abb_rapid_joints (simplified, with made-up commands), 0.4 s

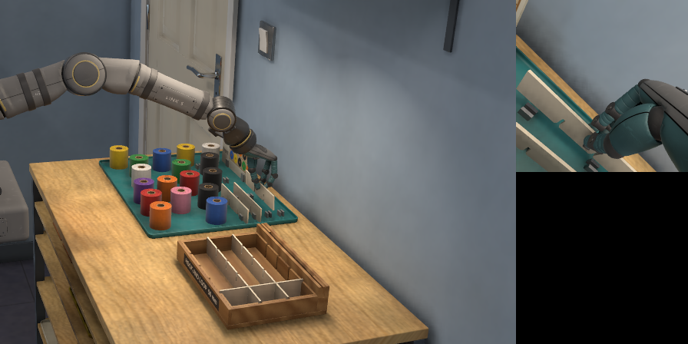R joints -3 64 -17 50 31 29 -20, 721 -34 68, 5 0 -100, 100 -2 5, 0, tips 12 30 105, 18 42 105, 3 43 106. Torso joints 574. Base. Camera -74 -1741 803, 39 85 -35, 92 -39 7
MoveAbsJ [-3.2,64.3,-17.3,50.2,30.6,28.6,-19.7], v10, fine, tool0;
g_MoveTo 0.0;
Set_thumb [12.5,30.5,105.1];
Set_index [18.1,42.2,105.5];
Set_middle [3.1,42.8,105.7];
Set_torso [573.6];
Set_base [0.0,0.0,0.0];

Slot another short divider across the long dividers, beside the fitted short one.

MoveAbsJ [-7.0,54.5,-27.3,65.2,29.2,25.6,-7.0], v200, fine, tool0;
g_MoveTo 0.3;
Set_thumb [12.9,37.6,102.7];
Set_index [17.8,40.2,104.7];
Set_middle [3.4,40.1,104.4];
